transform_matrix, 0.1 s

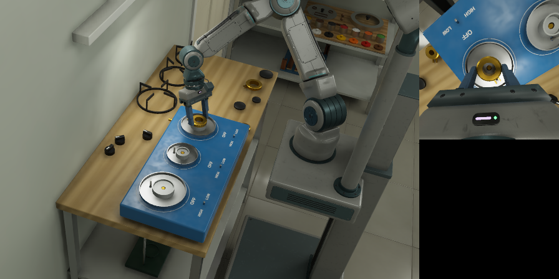R 469 53 106, -26 16 -95, 51 86 0, 57. Base. Camera 142 1412 1246, 15 -74 -66, -95 -29 11
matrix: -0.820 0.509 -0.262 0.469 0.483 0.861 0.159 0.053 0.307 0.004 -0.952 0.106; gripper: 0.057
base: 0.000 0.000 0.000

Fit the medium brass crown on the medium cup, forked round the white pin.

matrix: -0.822 0.509 -0.255 0.469 0.482 0.861 0.162 0.053 0.302 0.011 -0.953 0.106; gripper: 0.081
